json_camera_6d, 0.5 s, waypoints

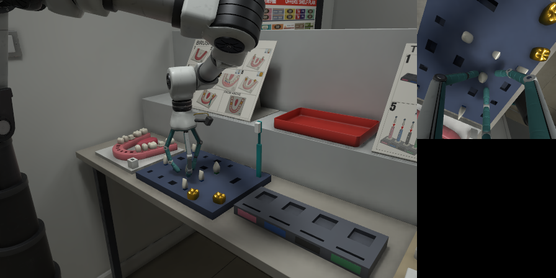R -72 100 991, 3 94 35, -69 28 -67, 43, tips 0 -27 200, 24 14 200, -24 14 200. Base. Camera 466, -3 -93 -36
{"arm": {"position": [-0.072, 0.100, 0.991], "rotation": [0.723, 0.221, -0.654, -0.690, 0.276, -0.669], "gripper": 0.043, "thumb": [0.000, -0.027, 0.200], "index": [0.024, 0.014, 0.200], "middle": [-0.024, 0.014, 0.200]}, "base": [0.000, 0.000, 0.000]}

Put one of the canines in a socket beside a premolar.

{"arm": {"position": [-0.072, 0.100, 0.991], "rotation": [0.723, 0.221, -0.654, -0.690, 0.276, -0.669], "gripper": 0.032, "thumb": [0.000, -0.027, 0.200], "index": [0.016, 0.009, 0.200], "middle": [-0.017, 0.010, 0.200]}, "base": [0.000, 0.000, 0.000]}
